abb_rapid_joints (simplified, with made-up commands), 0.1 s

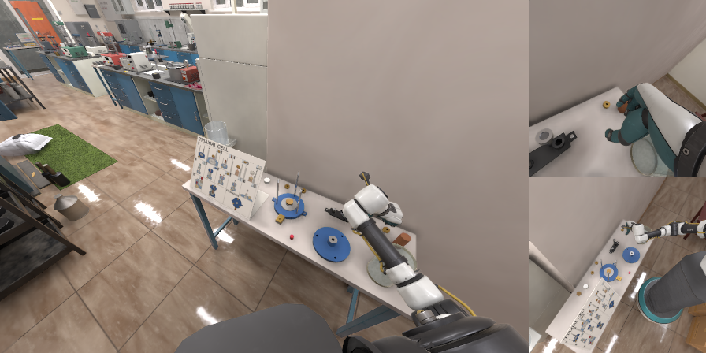R joints -2 40 102 -4 -101 109, 362 -551 135, 19 -14 -97, -25 -96 9, 33, tips 15 13 125, 15 80 125, 6 44 74, -10 40 66, -21 39 60. Torso joints 416. Base. Head -13 42. Camera 75 -25 724, 71 -17 -68, -23 -97 0
MoveAbsJ [-1.6,40.0,102.3,-4.2,-100.7,109.1], v10, fine, tool0;
g_MoveTo 33.2;
Set_thumb [15.2,13.3,124.7];
Set_index [15.0,79.6,125.4];
Set_middle [6.4,43.6,74.3];
Set_ring [-9.8,40.2,66.1];
Set_little [-21.4,39.0,59.7];
Set_torso [415.6];
Set_base [0.0,0.0,0.0];
Set_head [-13.3,42.4];

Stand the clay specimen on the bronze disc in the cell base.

MoveAbsJ [-7.9,48.2,101.3,4.8,-99.3,125.0], v400, fine, tool0;
g_MoveTo 33.1;
Set_thumb [14.8,12.7,124.8];
Set_index [15.0,80.0,125.4];
Set_middle [6.4,44.1,74.3];
Set_ring [-9.9,40.9,65.8];
Set_little [-21.1,38.4,59.3];
